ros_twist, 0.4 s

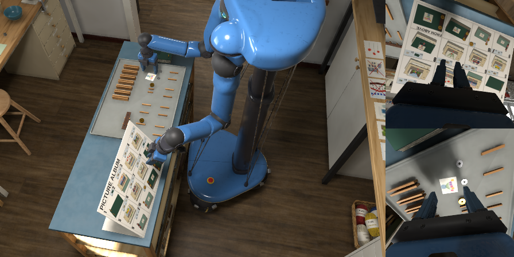R 471 -213 67, -1 -1 -100, -96 26 1, 64. L 371 423 210, 50 0 -87, 0 100 0, 22. Base. Camera 155 1089 1510, 3 -54 -84, -100 -6 1

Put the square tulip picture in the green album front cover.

right_twist: {linear: {x: 0.016, y: 0.036, z: -0.048}, angular: {x: 0.00, y: -0.01, z: -0.04}}
right_gripper: {position: 0.064}
left_twist: {linear: {x: 0.000, y: 0.000, z: 0.000}, angular: {x: 0.00, y: 0.00, z: 0.00}}
left_gripper: {position: 0.022}
cmd_vel: {linear: {x: 0.000, y: 0.000}, angular: {z: 0.000}}
